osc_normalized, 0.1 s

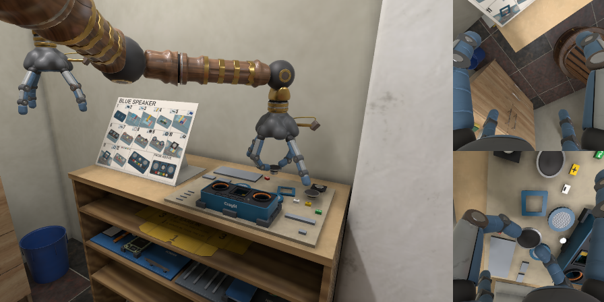R 725 -423 83, 2 0 -100, -74 67 -2, 38, tips 0 -29 162, 132 0 168, 0 29 163, -135 0 166. L 609 297 262, 0 0 -100, 0 -100 0, 195, tips 0 110 179, 110 0 179, 0 -110 179, -110 0 179. Camera -52 -509 373, 91 29 -29, 30 -95 1

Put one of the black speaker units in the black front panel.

[-0.105, 0.107, 0.001, -0.002, 0.004, -0.036, 0.76, 0.000, 0.000, 0.000, 0.000, 0.000, 0.000, 0.000, 0.000, 0.000, 0.000, 0.000, 0.000, 0.000, 0.000, 0.000, 0.000, 0.000, 0.000, -1.00, 0.000, 0.000, 0.000, 0.000, 0.000, 0.000, 0.000, 0.000, 0.000, 0.000, 0.000, 0.000]
